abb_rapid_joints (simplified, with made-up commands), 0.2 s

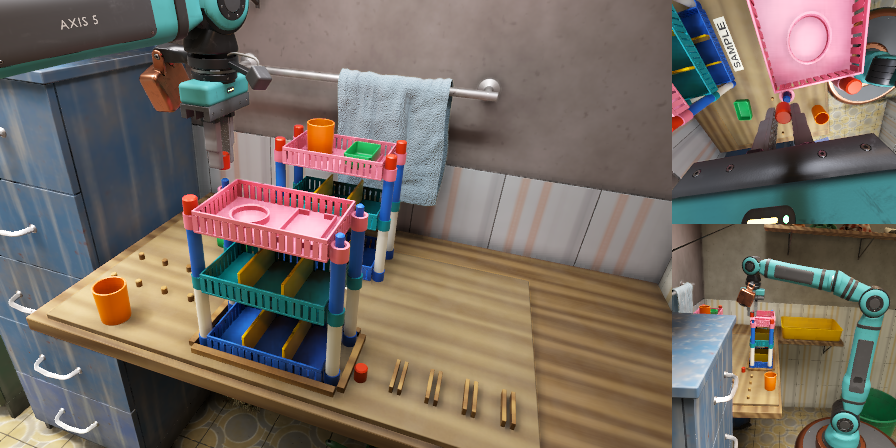R joints 2 -8 92 0 96 -106, 570 -15 312, 0 0 -100, -97 -24 0, 20. Camera 111 -514 563, 75 46 -48, 55 -84 5
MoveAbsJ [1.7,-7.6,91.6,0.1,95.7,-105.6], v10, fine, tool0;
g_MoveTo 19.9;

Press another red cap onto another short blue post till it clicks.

MoveAbsJ [2.4,-8.1,92.6,-0.2,95.3,-106.3], v50, fine, tool0;
g_MoveTo 10.0;
